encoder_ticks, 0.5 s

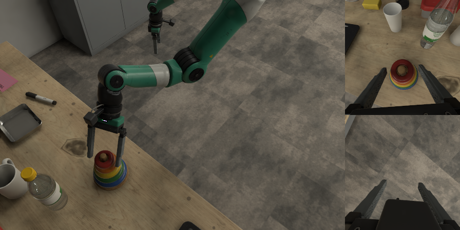R joints 5 35 20 0 -55 -5, 375 -235 768, 0 0 -100, 0 -100 0, 80. L joints 34 33 78 156 85 42, 376 573 1016, 10 56 -82, 98 -18 0, 80. Torso joints 405. Base. Camera 125 891 1719, 9 -58 -81, -99 -15 0
2109,2450,2273,2048,1421,1987,80,2435,2422,2932,3820,3020,2529,80,405,0,0,2048

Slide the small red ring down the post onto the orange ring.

2110,2448,2277,2048,1419,1987,80,2388,2402,3116,3797,3185,2497,80,405,0,0,2048
